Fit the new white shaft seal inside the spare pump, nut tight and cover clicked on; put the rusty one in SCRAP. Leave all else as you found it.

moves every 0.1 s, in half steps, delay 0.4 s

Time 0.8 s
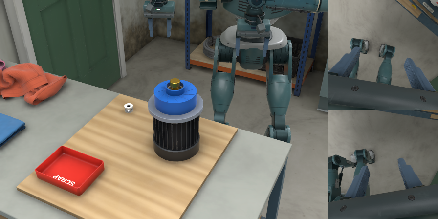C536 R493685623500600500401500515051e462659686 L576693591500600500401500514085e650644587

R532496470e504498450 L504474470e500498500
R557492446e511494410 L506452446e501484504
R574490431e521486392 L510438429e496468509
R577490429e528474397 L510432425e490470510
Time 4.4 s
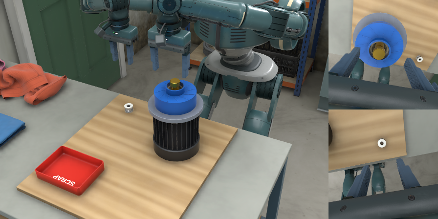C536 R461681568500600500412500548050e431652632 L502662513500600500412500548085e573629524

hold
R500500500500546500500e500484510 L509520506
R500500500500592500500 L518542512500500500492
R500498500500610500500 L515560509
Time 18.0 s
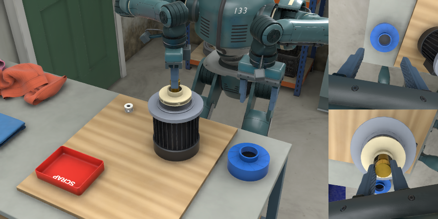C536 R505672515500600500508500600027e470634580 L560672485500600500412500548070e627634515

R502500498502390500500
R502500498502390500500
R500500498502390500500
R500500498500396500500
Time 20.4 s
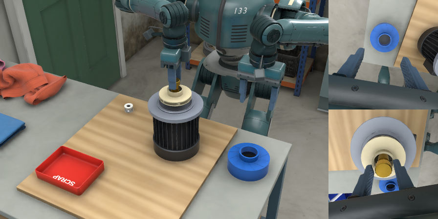C536 R505672515500600500533500594038e471630580 L560672485500600500412500548070e627634515

R500500500500610500500
R500500500500610500500
R500500500500610500500
R500500500500610502500e511478508
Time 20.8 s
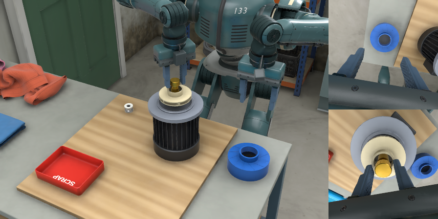C536 R505672515500600500596500529038e472626582 L560672485500600500412500548070e627634515

R500500500500610502500
R500498500500610500500
R498500500498610500500
R500500500500594502462
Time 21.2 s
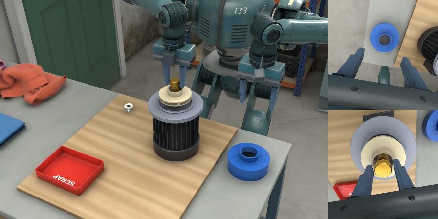C536 R505672515500600500586500448038e473624583 L560672485500600500412500548070e627634515

R500500502500518500500
R500500500500436500500
R500500500500396500500
R500500500500390500500
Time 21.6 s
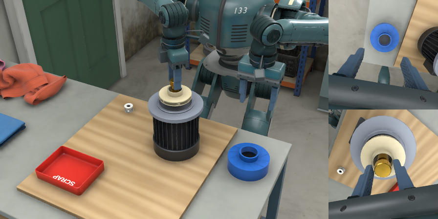C536 R505672515500600500521500402038e475619584 L560672485500600500412500548070e627634515

R500500500502390500500
R500500500502388498500
R500500500502388498500
R500500500502390500500
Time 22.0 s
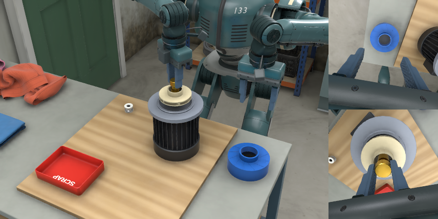C536 R505672515500600500561500421027e475621584 L560672485500600500412500548070e627634515

R500500500500390500500
R500500500502390500500
R500500500502388500500
R500500500500388498500
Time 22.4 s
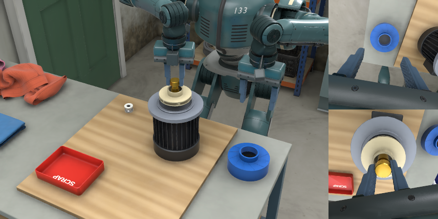C536 R505672515500600500600500493027e472625582 L560672485500600500412500548070e627634515

R500500500500390498500
R500500500502390500500e501508496
R500500500502390500500
R500500500502390498500
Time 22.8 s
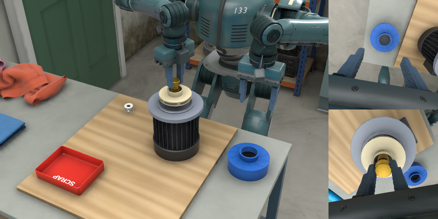C536 R505672515500600500572500569027e471629581 L560672485500600500412500548070e627634515

R500500500502390498500
R500500500502390500500
R500500500502390500500
R500500500502388500500
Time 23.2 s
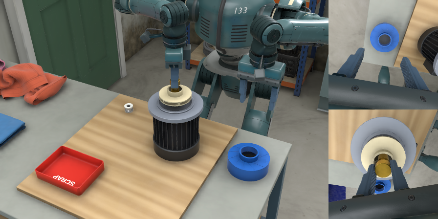C536 R505672515500600500507501600027e470631580 L560672485500600500412500548070e627634515

R500500500502388500500
R500500500502390500500
R500500498502390500500e505502495
R500500498502398500500
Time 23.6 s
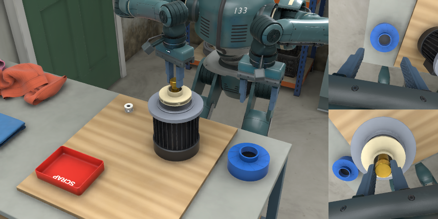C536 R505672515500600499431501573027e469634579 L560672485500600500412500548070e627634515

R500500498502436502500
R500500498502478502500
hold
hold
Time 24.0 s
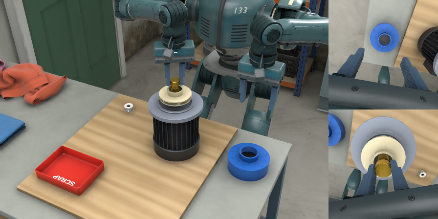C536 R505672515501600500401501487027e469636579 L560672485500600500412500548070e627634515

R500500498500546502510
R500500498500594502500
R500500500500612502500
R500500500500610502500
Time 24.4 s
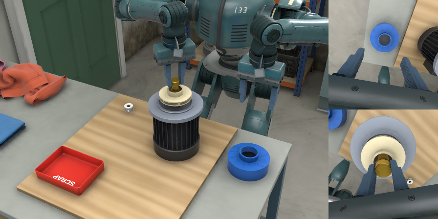C536 R505672515500600500405500469027e469637578 L560672485500600500412500548070e627634515

R500500500498610500500
R500500500498612500500
R500500502500610500500e503482505
R500500500500610500500
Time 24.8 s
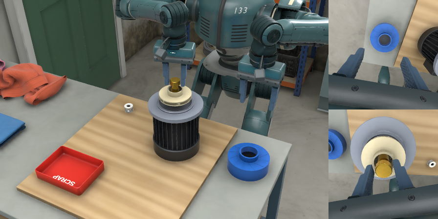C536 R505672515500600501406500533037e470636578 L560672485500600500412500548070e627634515

R500500500500610502500
R500500500500610500500
R500500500498610500500
R498500500500612502500
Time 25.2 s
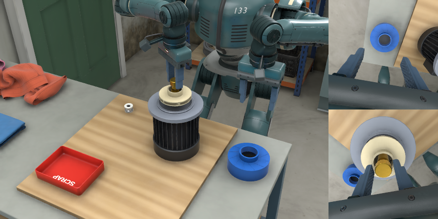C536 R505672515500600500461500592037e470633579 L560672485500600500412500548070e627634515

R500500500500610500500
R502500500500610500500
R500500500500610502500
R500500500498612502500e507480507
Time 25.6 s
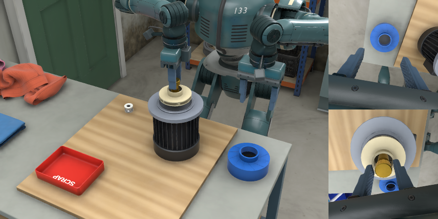C536 R505672515500600500533500594037e470631580 L560672485500600500412500548070e627634515

R500500500498612500500
R500500500500610500500
R498500500500610500500
R500500500500610502500
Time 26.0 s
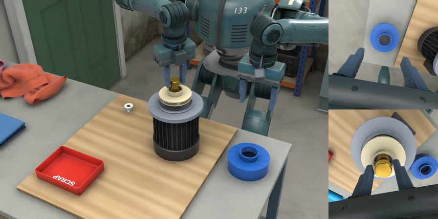C536 R505672515500600500596500529037e471628581 L560672485500600500412500548070e627634515

R500500500500610502500
R500500500500610500500
R500500500500610500500e513476509
R500500500500610502500
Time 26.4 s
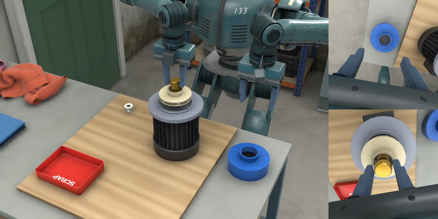C536 R505672515500600500586500448037e473625582 L560672485500600500412500548070e627635515

R500498500500610502500
R500500502500610500500
R500500500498610500500
R500500500500594502462
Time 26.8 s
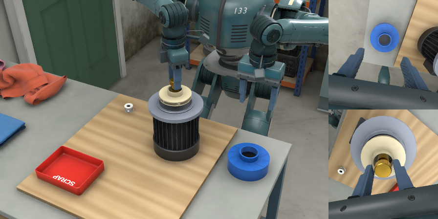C536 R505672515500600501529500404037e475621584 L560672485500600500412500548070e627634515

R500500500500518500500
R500500500500436500500
R500500500500396498500
R500500500500388498500
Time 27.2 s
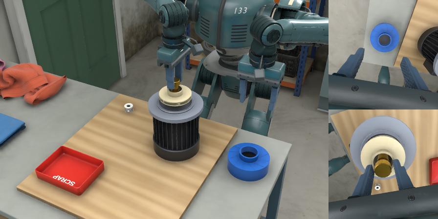C536 R505672515500600500441500419036e478616585 L560672485500600500412500548070e627634515

R500500500500388500500
R500500500502390498500
R500500500502390498500
R500500500502390500500
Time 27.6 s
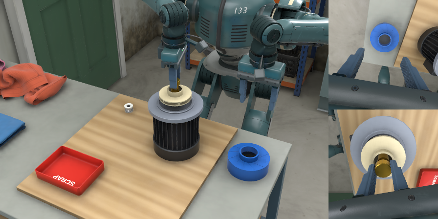C536 R505672515500600500483500401027e477618585 L560672485500600500412500548070e627634515

R500500500502390500500e495512495
R500500500502390498500
R500500500502388500500
R500498500502390500500
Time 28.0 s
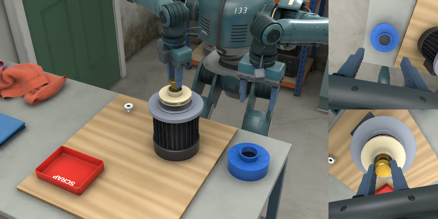C536 R505672515500600500562500421027e474622583 L560672485500600500412500548070e627634515

R500498500502390500500
R500498500502388500500
R500498500502388500500
R500498500502390500500
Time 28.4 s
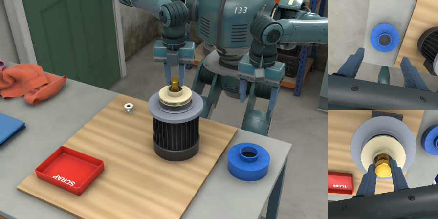C536 R505672515500600500600500493027e472625582 L560672485500600500412500548070e627634515

R500498500502390500500e500508498
R500498500502390500500
R500498500502390500500
R500498500502396498500
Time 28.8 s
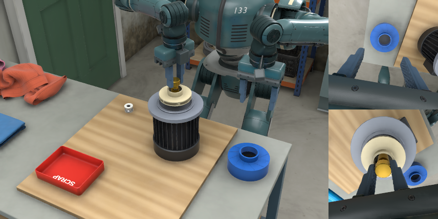C536 R505672515500600500572500570027e471629581 L560672485500600500412500548070e627634515

R500498500502436498500
R500498500502478500500
hold
hold
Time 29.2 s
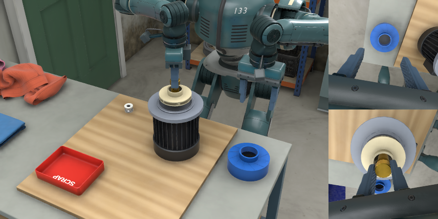C536 R505672515500600500498500600027e470632580 L560672485500600500412500548070e627634515

R500498500502454500500
R500498500502408500500
R500498500502392500500
R500498498502390500500
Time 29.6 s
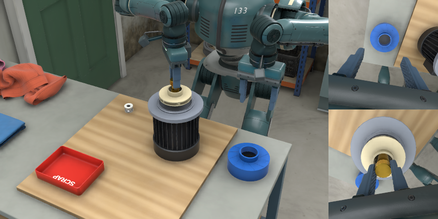C536 R505672515500600500479500598027e470633580 L560672485500600500412500548070e627634515

R500498498502390500500
R500498498502390500500e505502495
R500498498502388500500
R500498498502404500511
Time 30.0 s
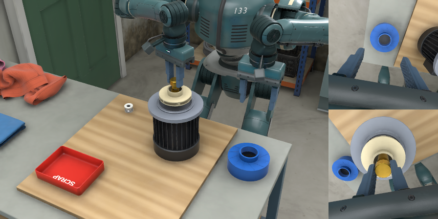C536 R505672515500600499424500565027e469635579 L560672485500600500412500548070e627634515

R500498498502482500500
R502498498500566500500
R502502500500602502500
R500502502500610502500
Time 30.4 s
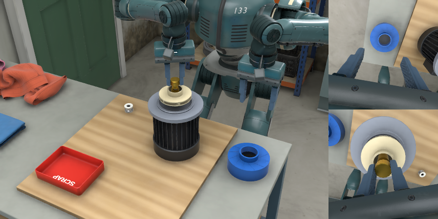C536 R505672515500600500401500488027e469636579 L560672485500600500412500548070e627634515

R500500502500610500500
R500500500500610500500
R500500500500612500500e503484507
R500500500498610500500
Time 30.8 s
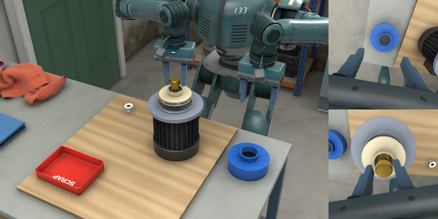C536 R505671515500600500403500523038e470636578 L560672485500600500412500548070e627634515

R498500500498610500500
R500500500500610500500
R500500500500610500500
R500500500500610500500
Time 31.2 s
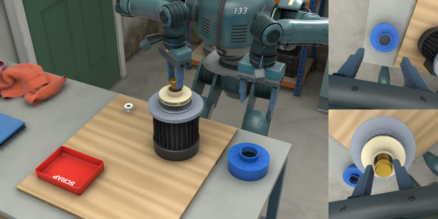C536 R505671515500600500462500592038e470633579 L560673485500600500412500548070e627634515

R498500500500612502500
R500500500500610502500
R502500500500610500500e505480507
R500500500498610500500
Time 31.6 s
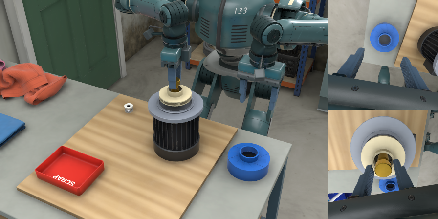C536 R505671515500600500533500595038e470631580 L560672485500600500412500548070e627635515

R500500500500610502500
R500500500500610500500
R500500500500610500500
R498500502500610502500
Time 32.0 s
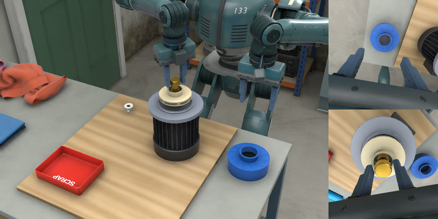C536 R505671515500600500596500529038e471628581 L560672485500600500412500548070e627634515

R500498500500612502500
R502500500500610500500
R500500500498610500500e511478508
R500500500500610502500
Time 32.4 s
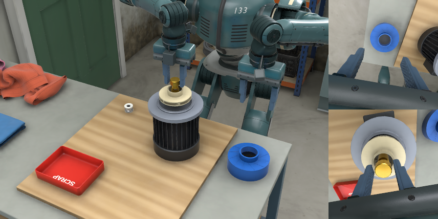C536 R505672515500600500591500458038e473625582 L560672485500600500412500548070e627634515

R500500500500610502500
R498500500500610500500
R498500500500610500500
R500500500500602502500
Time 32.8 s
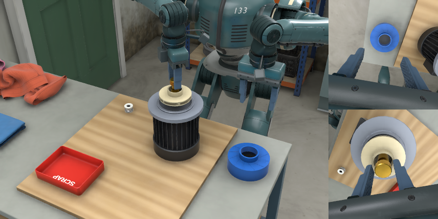C536 R505671515500600500519500402038e475621584 L560673485500600500412500548070e627634515

R502500500500564502500
R500500500500522500500
hold
hold
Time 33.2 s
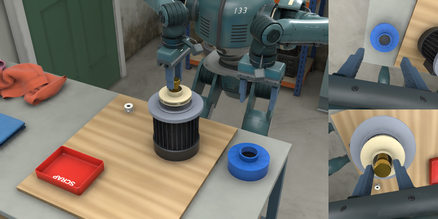C536 R505672515500600500441500420038e477617585 L560672485500600500412500548070e627634515

R500500500500454500462
R500500500500408498500
R500500500500390498500
R498500500500390500500
